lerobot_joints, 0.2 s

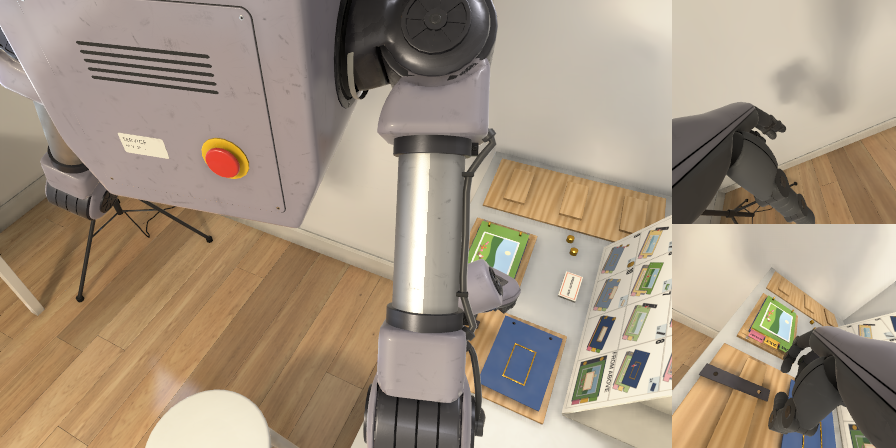R joints -52 7 113 -26 -31 48, 169 -334 809, 0 0 -100, 93 -38 0, 14, tips 16 26 108, 23 67 109, 5 44 73, -11 40 65, -27 38 59. L joints 0 21 100 19 -62 4, 487 386 893, 0 0 -100, -100 0 0, 96, tips 15 12 123, 26 -105 124, 5 -106 125, -16 -106 122, -40 -102 103. Torso joints 644. Base. Camera -405 -270 1619, 65 23 -73, 29 -96 -5
{"right_j1.pos": -51.6, "right_j2.pos": 7.3, "right_j3.pos": 113.1, "right_j4.pos": -25.7, "right_j5.pos": -30.8, "right_j6.pos": 48.0, "right_grip.pos": 15, "right_thumb_x.pos": 15.7, "right_thumb_y.pos": 25.8, "right_thumb_z.pos": 107.9, "right_index_x.pos": 22.7, "right_index_y.pos": 66.8, "right_index_z.pos": 109.4, "right_middle_x.pos": 5.0, "right_middle_y.pos": 43.6, "right_middle_z.pos": 72.8, "right_ring_x.pos": -11.4, "right_ring_y.pos": 40.3, "right_ring_z.pos": 65.0, "right_little_x.pos": -27.1, "right_little_y.pos": 37.6, "right_little_z.pos": 58.6, "left_j1.pos": -0.2, "left_j2.pos": 21.1, "left_j3.pos": 99.8, "left_j4.pos": 19.0, "left_j5.pos": -61.9, "left_j6.pos": 4.0, "left_grip.pos": 100, "left_thumb_x.pos": 15.0, "left_thumb_y.pos": 12.0, "left_thumb_z.pos": 123.1, "left_index_x.pos": 25.9, "left_index_y.pos": -105.4, "left_index_z.pos": 124.4, "left_middle_x.pos": 5.0, "left_middle_y.pos": -106.2, "left_middle_z.pos": 125.3, "left_ring_x.pos": -16.1, "left_ring_y.pos": -106.3, "left_ring_z.pos": 121.7, "left_little_x.pos": -39.7, "left_little_y.pos": -102.0, "left_little_z.pos": 103.2, "t1.pos": 643.8, "forward.pos": 0.0, "left.pos": 0.0, "turn_left.pos": 0.0}

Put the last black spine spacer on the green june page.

{"right_j1.pos": -51.5, "right_j2.pos": 7.1, "right_j3.pos": 112.9, "right_j4.pos": -25.8, "right_j5.pos": -30.7, "right_j6.pos": 48.0, "right_grip.pos": 17, "right_thumb_x.pos": 15.8, "right_thumb_y.pos": 24.8, "right_thumb_z.pos": 108.7, "right_index_x.pos": 22.7, "right_index_y.pos": 68.3, "right_index_z.pos": 109.9, "right_middle_x.pos": 5.0, "right_middle_y.pos": 43.6, "right_middle_z.pos": 74.5, "right_ring_x.pos": -11.4, "right_ring_y.pos": 40.5, "right_ring_z.pos": 65.8, "right_little_x.pos": -27.1, "right_little_y.pos": 37.7, "right_little_z.pos": 59.5, "left_j1.pos": -0.2, "left_j2.pos": 21.1, "left_j3.pos": 99.8, "left_j4.pos": 19.0, "left_j5.pos": -61.9, "left_j6.pos": 4.0, "left_grip.pos": 100, "left_thumb_x.pos": 15.0, "left_thumb_y.pos": 12.0, "left_thumb_z.pos": 123.1, "left_index_x.pos": 25.9, "left_index_y.pos": -105.4, "left_index_z.pos": 124.4, "left_middle_x.pos": 5.0, "left_middle_y.pos": -106.2, "left_middle_z.pos": 125.3, "left_ring_x.pos": -16.1, "left_ring_y.pos": -106.3, "left_ring_z.pos": 121.7, "left_little_x.pos": -39.7, "left_little_y.pos": -102.0, "left_little_z.pos": 103.2, "t1.pos": 643.8, "forward.pos": 0.2, "left.pos": 0.0, "turn_left.pos": 0.0}
